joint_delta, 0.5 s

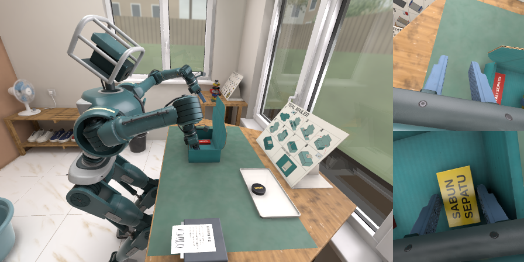R joints 111 13 -118 112 -100 66 -76, 425 -18 802, 35 -3 -94, -5 -100 1, 55. L joints 117 66 -94 116 -97 81 -131, 490 287 1004, 56 -1 -83, -2 -100 0, 32. Torso joints 260. Base. Camera 292 -807 1329, 13 89 -44, 99 -13 3

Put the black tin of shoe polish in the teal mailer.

R603602584544627576399522 L500498500499500500501500 B500500500
